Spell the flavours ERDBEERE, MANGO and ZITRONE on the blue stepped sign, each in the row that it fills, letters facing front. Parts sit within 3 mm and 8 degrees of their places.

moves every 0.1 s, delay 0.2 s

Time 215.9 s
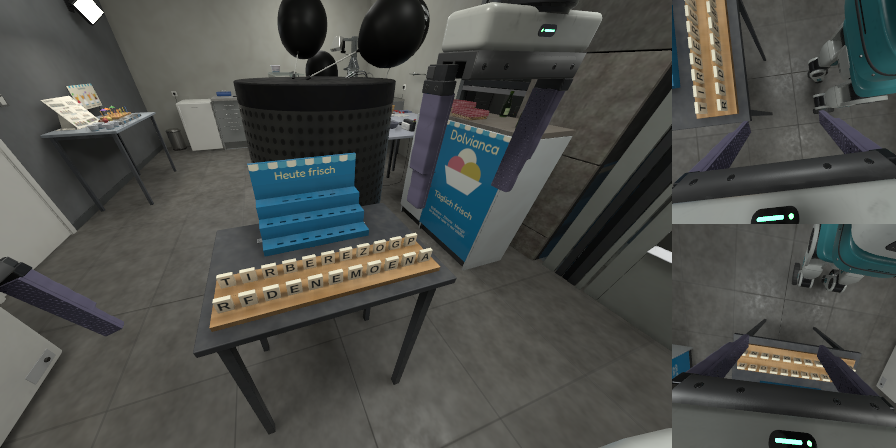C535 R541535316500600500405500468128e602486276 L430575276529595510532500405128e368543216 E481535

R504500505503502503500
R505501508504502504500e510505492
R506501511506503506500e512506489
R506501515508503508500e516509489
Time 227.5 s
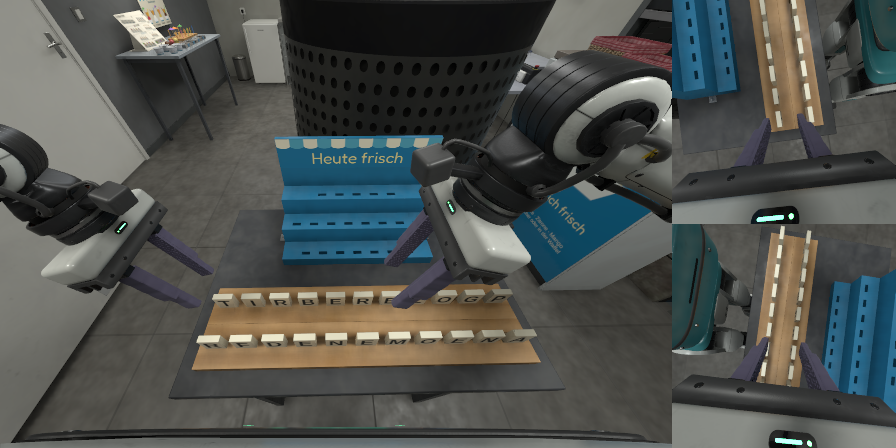C548 R520582291470595500499500600048e611544284 L440595295531595500501500400042e365542245 E500548

R450519490 L497507500
R451519490 L499502500
R451519490
R451520490
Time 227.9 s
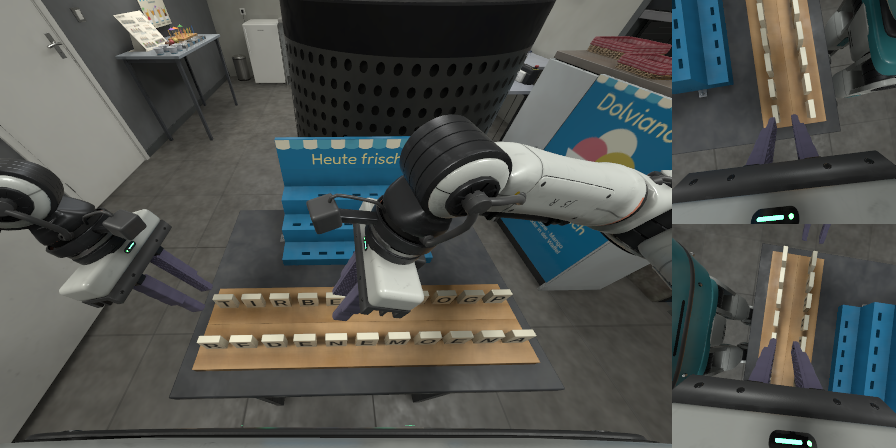C548 R498591286470595500499500600029e591547296 L437603295531595500501500400028e364542241 E500548

R453524490500499501500
R459528491
R474534495
R488537499
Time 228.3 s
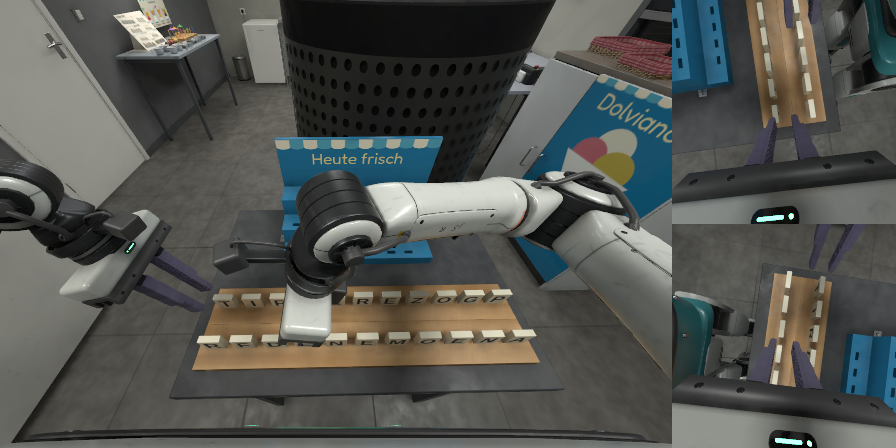C548 R477600282470595499498500600029e569552301 L437603295531595500501500400028e364542241 E500548

R497532501
R500522501
R500511501
hold
